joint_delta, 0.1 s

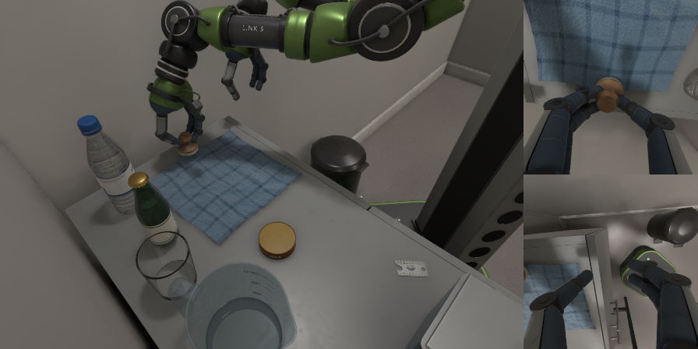R joints -10 12 101 21 -78 149, 574 -99 86, 0 0 -100, -73 -68 0, 49, tips 0 -34 145, 12 32 147, -12 32 147. L joints -21 43 46 -37 -73 -110, 720 46 57, 0 0 -100, 73 68 0, 15, tips 0 14 145, 12 -19 147, -12 -17 146. Torso joints 683. Camera 548 610 517, 0 -69 -72, -100 5 -4

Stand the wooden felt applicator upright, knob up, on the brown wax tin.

R500500500500500500501t500500500i500500500m500500500 L519427671521432423485t500492497i500508497m500506498
